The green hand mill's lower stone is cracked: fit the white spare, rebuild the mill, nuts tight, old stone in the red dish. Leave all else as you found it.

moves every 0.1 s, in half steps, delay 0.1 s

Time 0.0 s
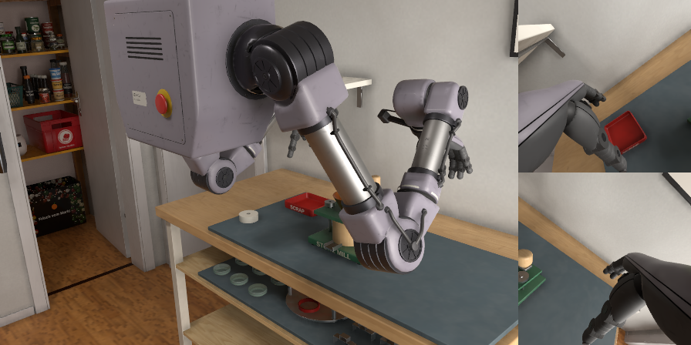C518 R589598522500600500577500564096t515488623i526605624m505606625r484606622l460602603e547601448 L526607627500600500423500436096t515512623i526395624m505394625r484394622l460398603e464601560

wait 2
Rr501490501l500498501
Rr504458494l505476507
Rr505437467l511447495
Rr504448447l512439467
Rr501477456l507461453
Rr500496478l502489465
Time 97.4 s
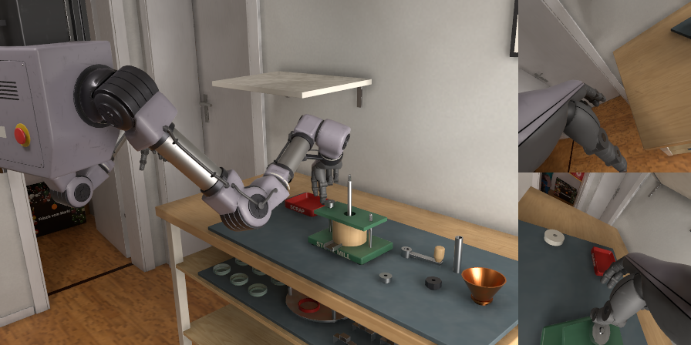C518 R534631590500600500491500600045t517519625i523579625m505579625r489540566l473538559e485609512 L401626678500600500443500418096t515512623i526395624m505394625r484394622l460398603e358620596

R530500466t498495500
R543500482t496492500
R550500503t493491500
R543498526t487494500
R524496547t489503499
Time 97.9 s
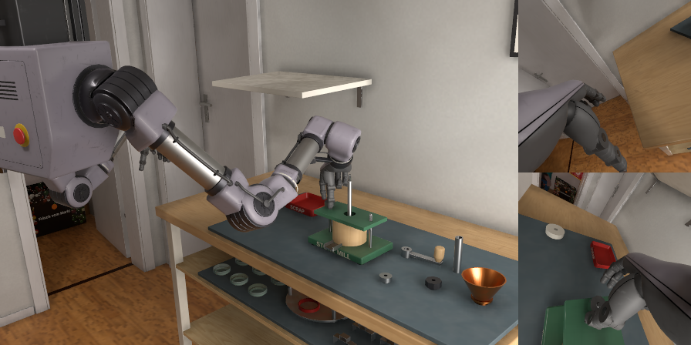C518 R542632587500600500492500600059t516506624i523579625m505579625r489540566l473537559e489605512 L401626677500600500443500418096t515512623i526395624m505394625r484394622l460398603e358620596

R493498550t494507499
R470500534t498506500
R461500512t502504500
R460500490t505503501
R469502472t505501501
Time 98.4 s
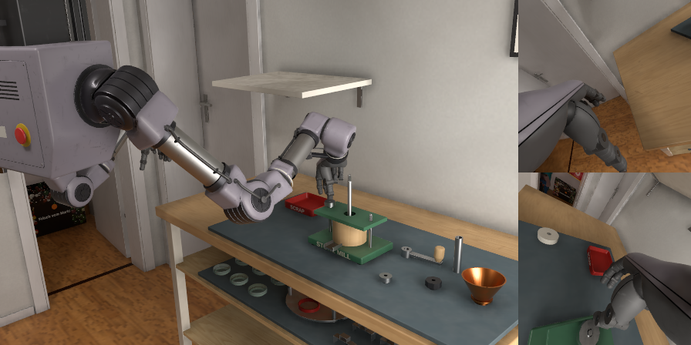C518 R536631594500600500491500600048t511517624i523579625m505579625r489540566l473537559e485607517 L401626678500600500443500418096t515512623i526395624m505394625r484394622l460398603e358620596

R484502457t505498501
R508500456t503496500
R530500464t501494500
R543500482t498492500
R550500505t494492500
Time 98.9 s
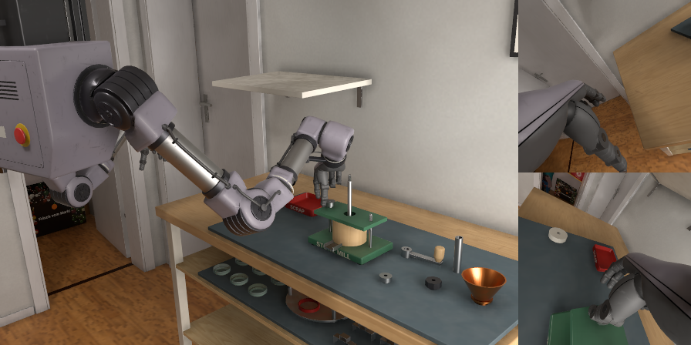C518 R538632586500600500492500600051t523514624i523579625m505579625r489540566l473537559e488607508 L400626677500600500443500418096t515512623i526395624m505394625r484394622l460398603e358620596

R541498528
R522496547t492504500
R493496548t495508500
R472498537t498510500
R459500516t502510500
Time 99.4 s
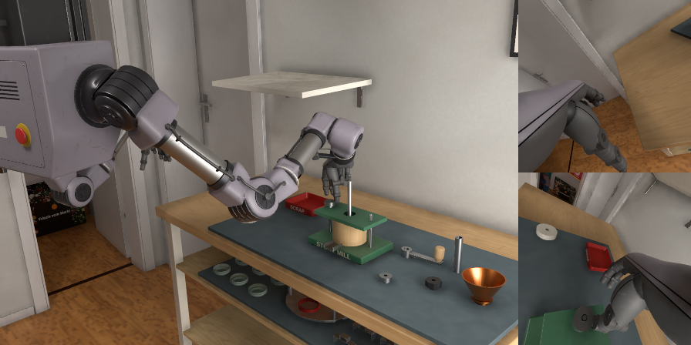C518 R541631594500600500491500600054t509510624i523579625m505579625r489540566l473537559e487605519 L401626678500600500443500418096t515512623i526395624m505394625r484394622l460398603e358620596

R456502494t504507500
R465502472t504503500
R486500459t503499501
R510500458t502497501
R532500466t501493501
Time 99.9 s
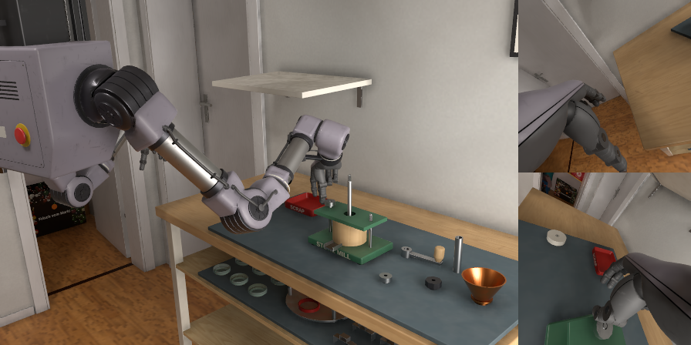C518 R534631589500600500491500600043t516522624i523579625m505579625r489540566l473537559e485609512 L401626678500600500443500418096t515512623i526395624m505394625r484394622l460398603e358620596

R545502480t498490501
R550500505t494489500
R543498526t488492500
R524494547
R493496548t493507500
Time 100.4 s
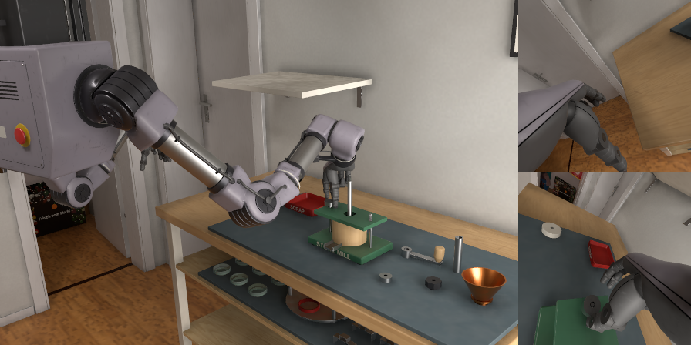C518 R543632588500600500492500600060t515505624i523579625m505579625r489540566l473537559e489605512 L401626677500600500443500418096t515512623i526395624m505394625r484394622l460398603e358620596

R472500539t498509500
R461500516t501510500
R456500496t505508500
R465502472t506504500
R484504459t506500500
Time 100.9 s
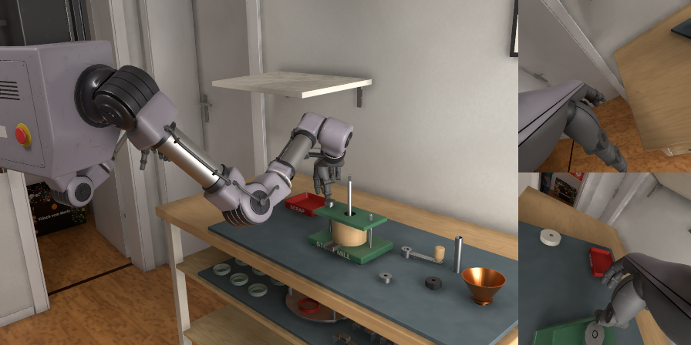C518 R535631593500600500491500600047t511518624i523579625m505579625r489540566l473537559e485607517 L401626678500600500443500418096t515512623i526395624m505394625r484394622l460398603e358620596

R508502456t504498500
R532500466t502494501
R545500482t498491501
R550498505t494490501
R543498526t491492501
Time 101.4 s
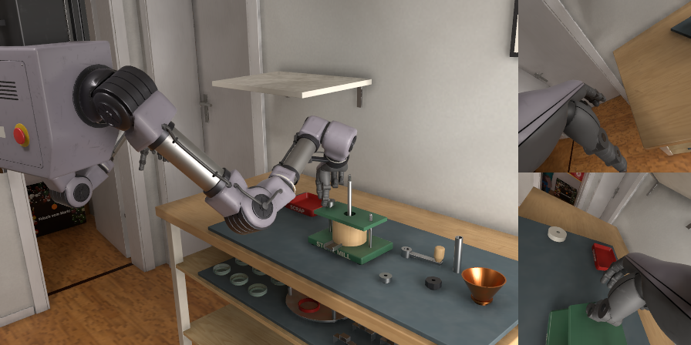C518 R539632586499600499492501600055t525509624i523579625m505579625r489540566l473537559e488606510 L400626677500600500443500418096t515512623i526395624m505394625r484394622l460398603e358620596

R526494545t491501500
R495496550t492508500
R470498540t495511500
R459502518t499509500
R458502492t502506500
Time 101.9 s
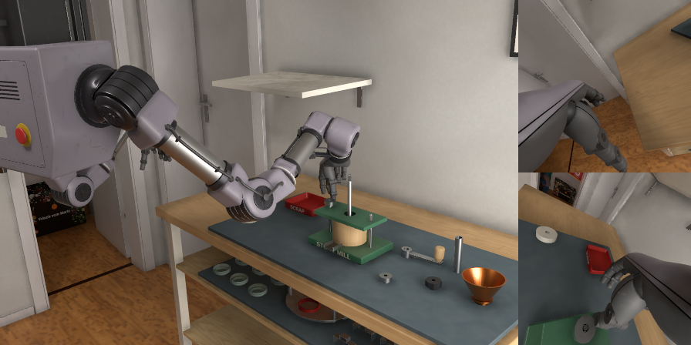C518 R538631595500600500491500600050t510514624i523579625m505579625r489540566l473537559e486606519 L401626678500600500443500418096t515512623i526395624m505394625r484394622l460398603e358620596

R471500472t503502500
R488500459t503500500
R510500458t503497500
R532500466t500495500
R545500482t498494500
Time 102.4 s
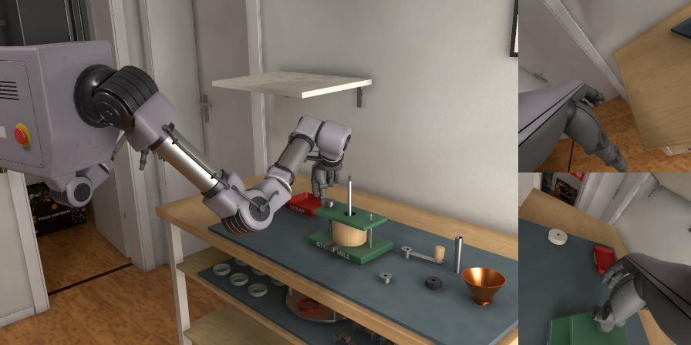C518 R536632586500600500492500600049t519516624i523579625m505579625r489540566l473537559e487608508 L401626677500600500443500418096t515512623i526395624m505394625r484394622l460398603e358620596

R548498509t495497500
R536496532t495502499
R514498547t498505500
R492500546t500505500
R472500535t502504500
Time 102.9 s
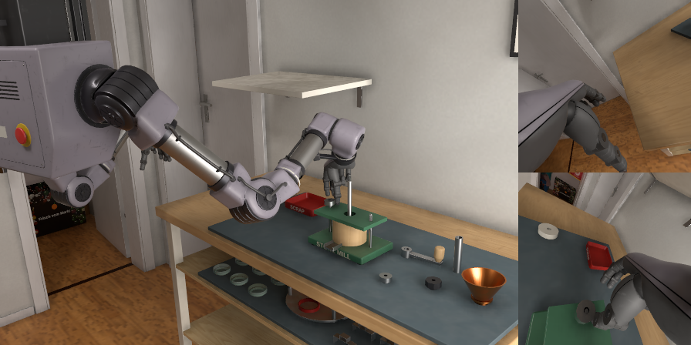C518 R542631592500600500491500600052t512513624i523579625m505579625r489540566l473537559e488605518 L401626678500600500443500418096t515512623i526395624m505394625r484394622l460398603e358620596

R461500514t502503500
R458500492t503501500
R471502484
R487500489
Rt500499500
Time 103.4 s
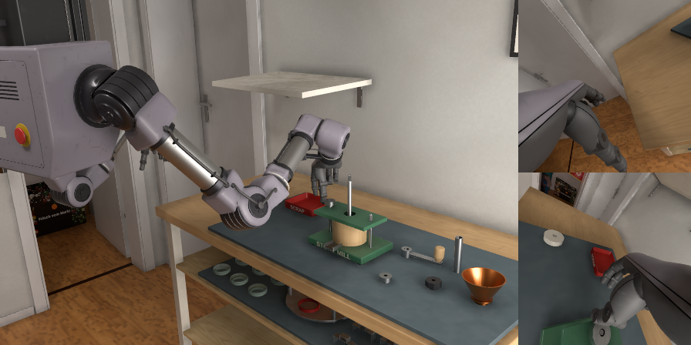C518 R534631592500600500491500600049t515516624i523579625m505579625r489540566l473537559e484609515 L401626677500600500443500418096t515512623i526395624m505394625r484394622l460398603e358620596

Rt500499500
hold
Rt500499500
hold
R502500500
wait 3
R501500480
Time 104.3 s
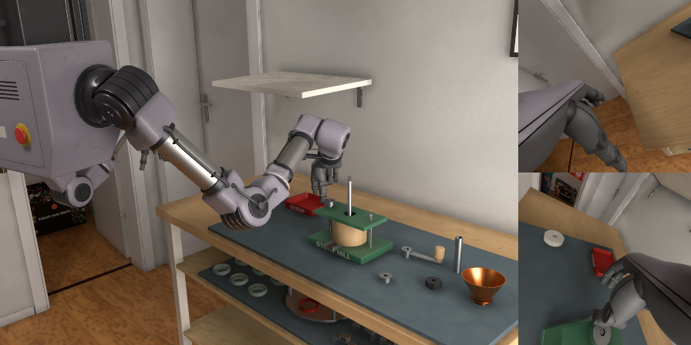C518 R534631592500600500491500600050t515515624i523579625m505579625r489540566l473537559e484609515 L401626678500600500443500418096t515512623i526395624m505394625r484394622l460398603e358620596

R506500462
R520502457t499498501
R534502466t497496501
R532498472t494497500
R515496473t495501500
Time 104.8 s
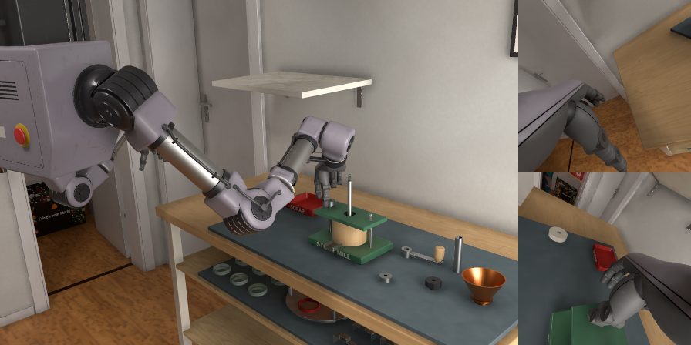C518 R537631585500600500492500600052t518512625i523579625m505579625r489540566l473537559e487607507 L401626677500600500443500418096t515512623i526395624m505394625r484394622l460398603e358620596

R501498478t498502500
R499500486t501501500
R500500494
hold
Rt501501500
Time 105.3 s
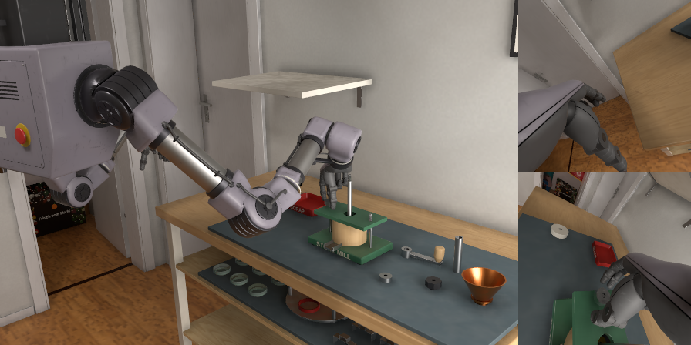C518 R539631581500600500491500600051t515514625i523579625m505579625r489540566l473537559e490606502 L401626678500600500443500418096t515512623i526395624m505394625r484394622l460398603e358620596

hold
hold
Rt500503500i500497500m500497500
Rt500507500i499493500m500493500
Rt500510500i499490500m500490500
Rt500511500i499489500m500489500
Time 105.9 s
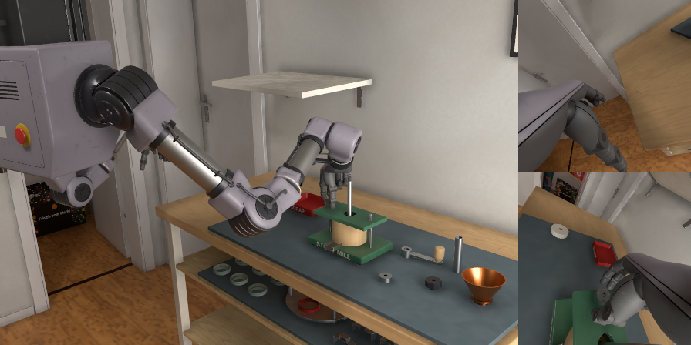C518 R539631580500600500491500600042t515518625i523575625m505575625r489540566l473537559e490606502 L401626678500600500443500418096t515512623i526395624m505394625r484394622l460398603e358620596

Rt500505500i500495500m500496500
Rt500505499i500497500m500498500
Rt500501500i500499500m500499500
Rt500504500i500496500m500495500
Rt500504499i500497499m500498499
Rt501511497i500495498m500497498r500500498l500500498
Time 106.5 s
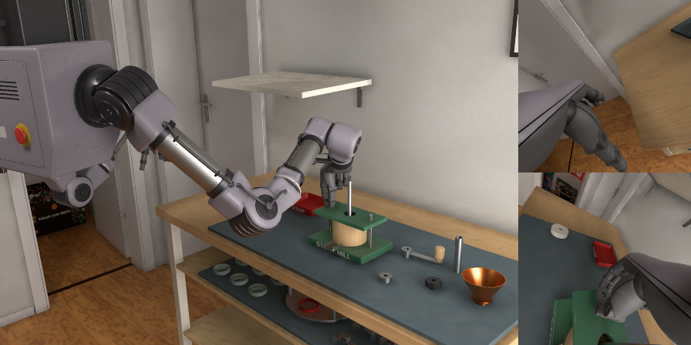C518 R539631580500600500491500600024t515527625i522566626m505566625r489540566l473537559e490606502 L401626678500600500443500418096t515512623i526395624m505394625r484394622l460398603e358620596

Rt501517494i499492497m500495497r500500497
Rt501516495l500500497
Ri499491498m500494498r500500497
Rt502515496r500500497l500500498
R502498500l500500498
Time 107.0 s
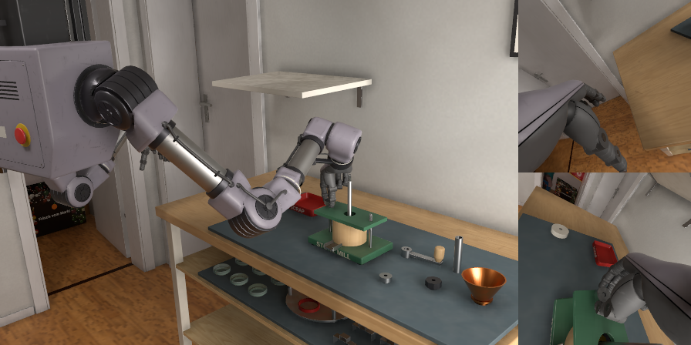C518 R539631580500600500491500600022t514529624i522566625m505565624r489540561l473537556e490606502 L401626677500600500443500418096t515512623i526395624m505394625r484394622l460398603e358620596

R502494500r500500497l500500498
R500492500
R500492502r500501497l500501498
R500494500
hold
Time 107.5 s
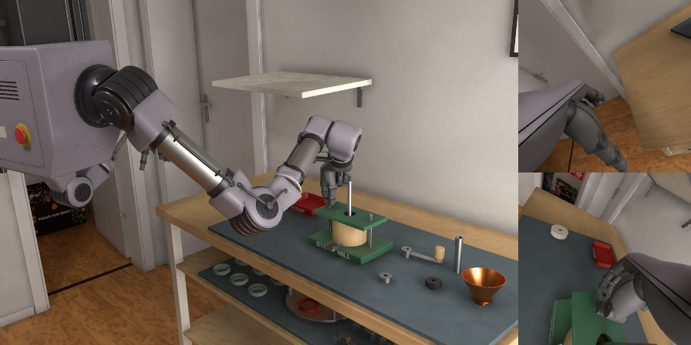C518 R539630580500600500491500600022t515529624i522566625m505565624r488541558l473538553e490605502 L401626677500600500443500418096t515512623i526395624m505394625r484394622l460398603e358620596

Rt503515496r500501499l500501498
hold
hold
R500486500t502515496r500501499l500501499
R500466500
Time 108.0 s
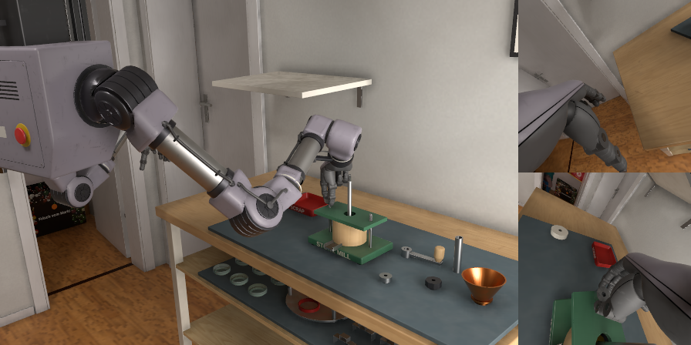C518 R539629580500600500491500600022t515529624i522566625m505565624r488542556l472539551e490605501 L401626678500600500443500418096t515512623i526395624m505394625r484394622l460398603e358620596

R502434500
R504410498
R511396487
R522398467
R537418444
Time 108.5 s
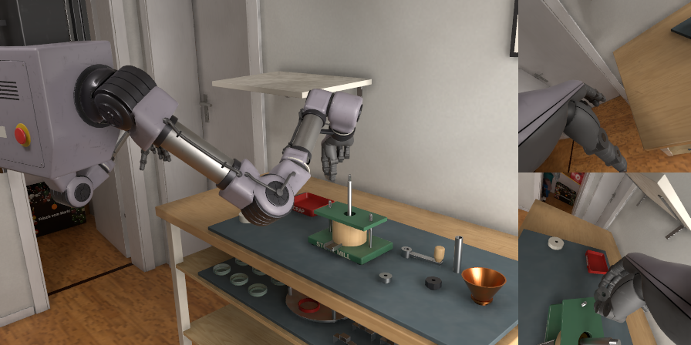C518 R541607577500600500491500600022t515529624i522566625m505565624r488543556l472540550e499596500 L401626678500600500443500418096t515512623i526395624m505394625r484394622l460398603e358620596

R548438424500498502500
R557466413
R559496411500498502500
R552538421
R546568428
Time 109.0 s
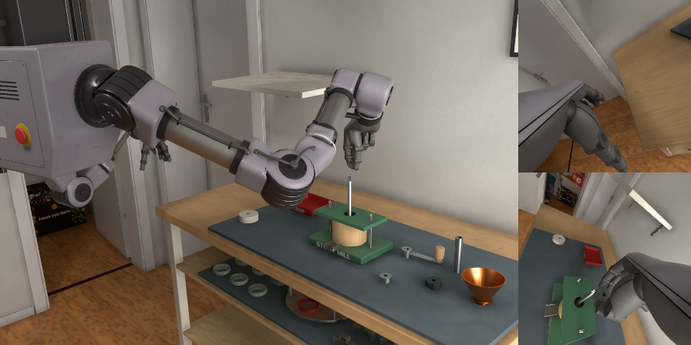C518 R554600559499600500490500599022t515529624i522566625m505565624r488543556l472540550e506582483 L401626677500600500443500418096t515512623i526395624m505394625r484394622l460398603e358620596

R539586438
R537590442500498500500
R537594444
R537592446
R537592444
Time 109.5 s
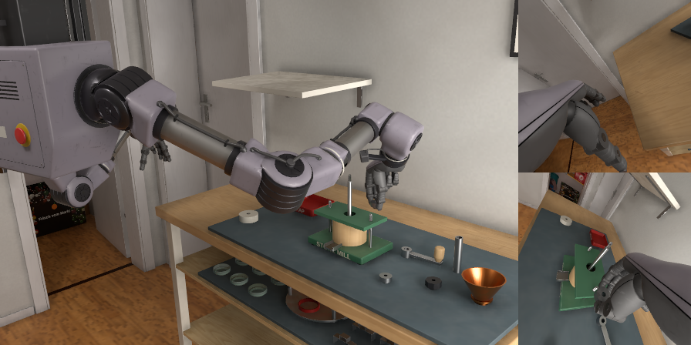C518 R565624542499600500489500599022t515529624i522566625m505565624r488543556l472540550e504581474 L401626678500600500443500418096t515512623i526395624m505394625r484394622l460398603e358620596

R535592444
R530596454500498500500
R524598465
R513590483
R504574494
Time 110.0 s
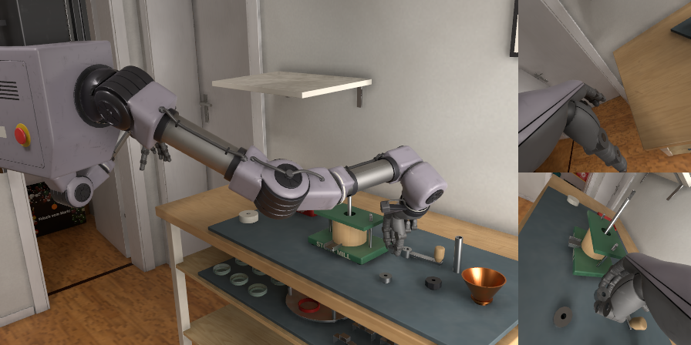C518 R572649531498600501488499599022t515529624i522566625m505565624r488543556l472540550e503587484 L401626678500600500443500418096t515512623i526395624m505394625r484394622l460398603e358620596

R500548500
R500526502
R502512500t501515495i499490497m500495499
R502506500
hold
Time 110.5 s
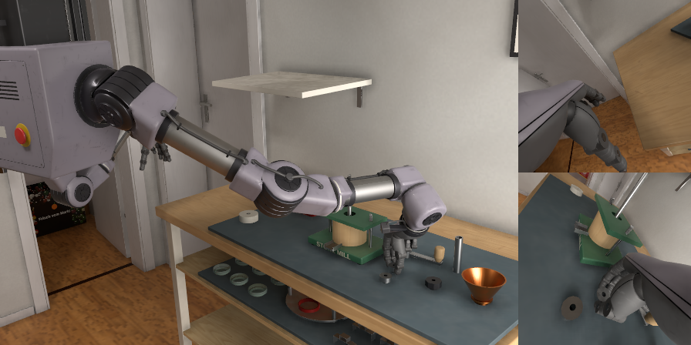C518 R572657531499600500488499599022t515529624i522566625m505565625r488543556l472540550e503589490 L401626678500600500443500418096t515512623i526395624m505394625r484394622l460398603e358620596

hold
R500500500t501511497i499493498m500496499
R500498500t500504499i500498499m500499499
Rt500499500i500501500m500501500
hold
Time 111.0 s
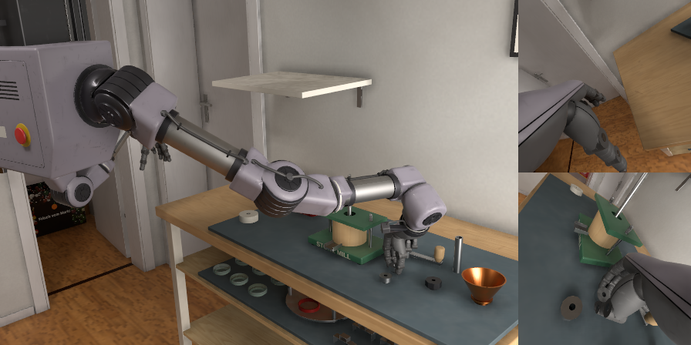C518 R572656531499600500488500599024t514528624i522567625m505566625r488543556l472540550e503589489 L401626678500600500443500418096t515512623i526395624m505394625r484394622l460398603e358620596

Rt500499500i500501500m500501500
Ri500501500m500501500
Rt500497500i500503500m500503500
R500496500t500493500i501506500m500507500r500499503l500499503
R500486500t501490500i501509500m500510500r500499505l500499504
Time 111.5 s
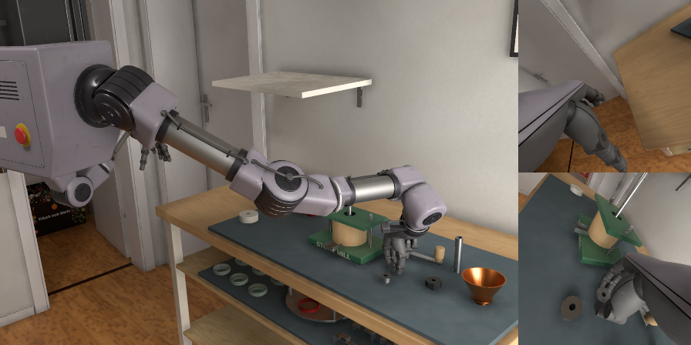C518 R572656531499600500488500599031t514524624i523571625m505570625r488542556l472540551e503589489 L401626678500600500443500418096t515512623i526395624m505394625r484394622l460398603e358620596

R500468500t501488500i501511500m500511500r500499505l500499504
R500436500t500488500i501511500m500511500r500499506l500499505
R500412500t500488500i501511500m500511500r500499505l500499504
R498402506t500488500i501511500m500512500r500499504l500499504
R493410514500502502500t500488500i501511500m500512500
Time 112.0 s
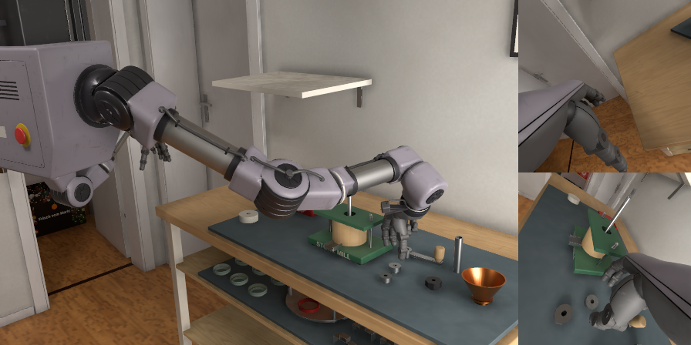C518 R572639531499600500488500599066t515506624i524588625m505587625r489540565l473538558e504584479 L401626677500600500443500418096t515512623i526395624m505394625r484394622l460398603e358620596

R489432519502512504500t500488500i501511500m500512500
R487450523504524508500t500489500i501508501m500511500r500500501
R482462531505532512500t500489499i501508500m500511500
R480464539507534514500i501507499
R476464545507536514500
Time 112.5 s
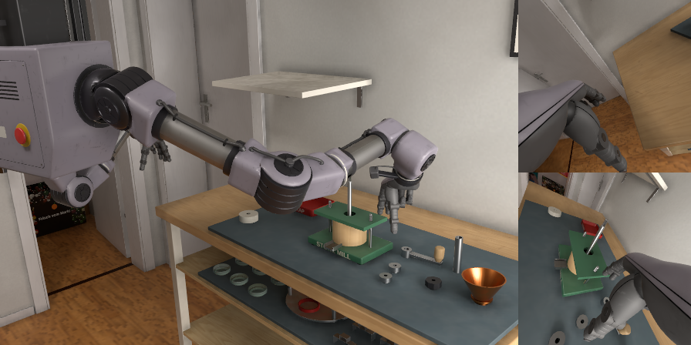C518 R568626539492600504509497600096t515489623i526603625m505605625r489540566l473538559e504579470 L401626678500600500443500418096t515512623i526395624m505394625r484394622l460398603e358620596

R476462547505538512500
R474462547505538512500
R474462547505538514500
R474460547505538514500
R475460549505538514500
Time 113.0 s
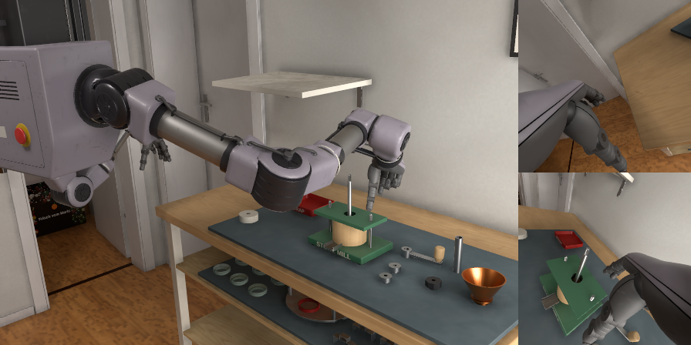C518 R561616551483598512541496591096t515488623i526605625m505606625r489540566l473538559e503576465 L401626678500600500443500418096t515512623i526395624m505394625r484394622l460398603e358620596

R476462547505538512500
R474464547505536512500
R474464545505536512500
R476468541505532512500
R484476529504524508500
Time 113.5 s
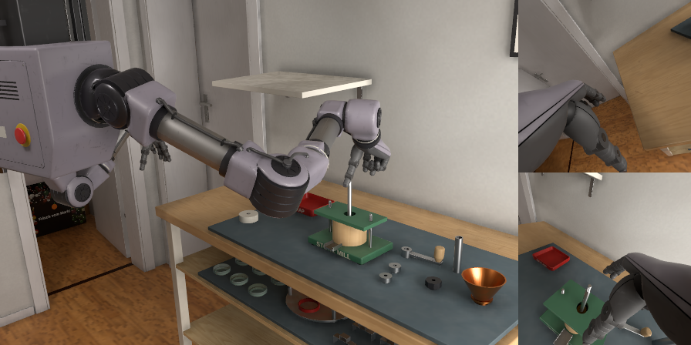C518 R554607562478595521566498575096t515488623i526605625m505606625r489540566l473538559e502579467 L401626678500600500443500418096t515512623i526395624m505394625r484394622l460398603e358620596

R491484518502514506500
R495492510502508504500
R496496506
R498500502500502500500
hold
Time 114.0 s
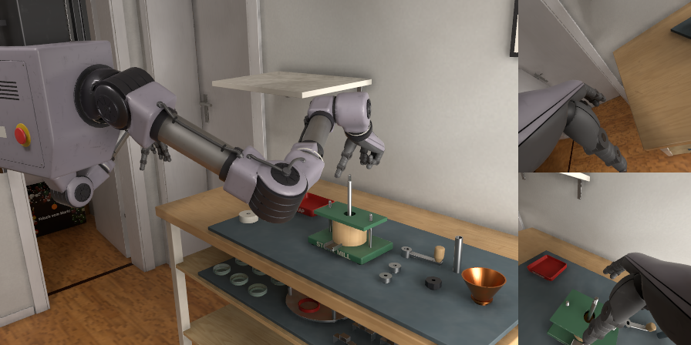C518 R552604566477594525574500568096t515488623i526605625m505606625r489540566l473538559e501584471 L401626678500600500443500418096t515512623i526395624m505394625r484394622l460398603e358620596

R500500500
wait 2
Rr500499501
Rr500498514l501498506
Rr500508537l500500526
Rr497546553l496525546
Rr495562541l489555540
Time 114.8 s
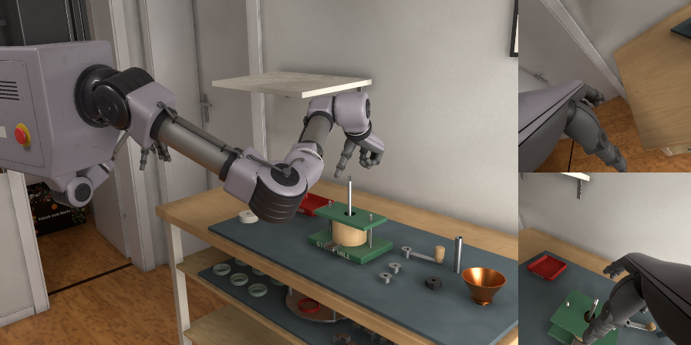C518 R552604566477594525574500567096t515488623i526605625m505606625r489548605l473538587e501584471 L401626678500600500443500418096t515512623i526395624m505394625r484394622l460398603e358620596

Rl488559519
Rr498527501
Rr499512498l497516495
R500502500l498508496
R500514500
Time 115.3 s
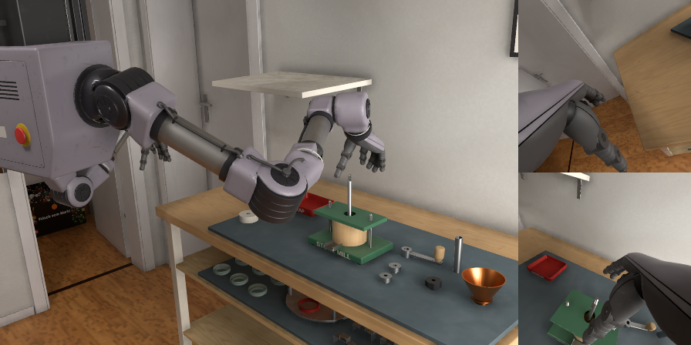C518 R552604566477594525574500567096t515488623i526605625m505606625r484605622l461599605e501584471 L401626678500600500443500418096t515512623i526395624m505394625r484394622l460398603e358620596

R500530500
R500558502
R500584502
R498602500
R498600500
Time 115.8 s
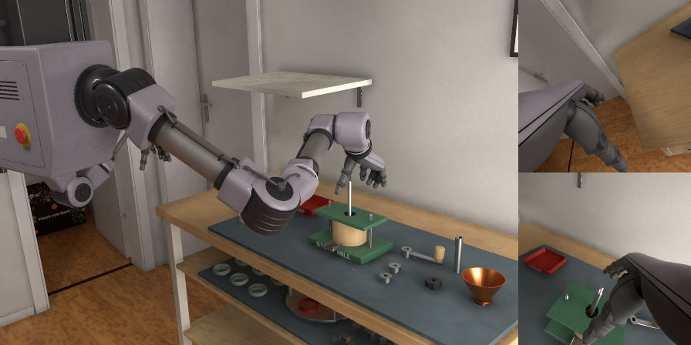C518 R552618566477594525574500568096t515488623i526605625m505606625r484606622l460602603e498590473 L401626678500600500443500418096t515512623i526395624m505394625r484394622l460398603e358620596

R500586500
R500564500
R500542500
R500524500
R502512500
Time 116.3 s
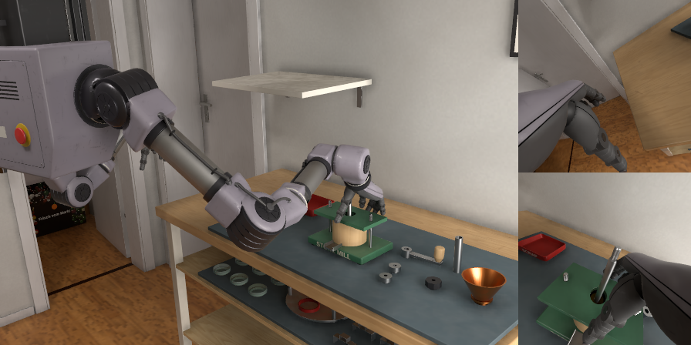C518 R552636566477594525574500568096t515488623i526605625m505606625r484606622l460602603e490601477 L401626678500600500443500418096t515512623i526395624m505394625r484394622l460398603e358620596

hold
R500502500
hold
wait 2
Rt500503501i500497501m500496500r500497500l501497501
Rt500506501i499493501m500492500r501493500l501495503
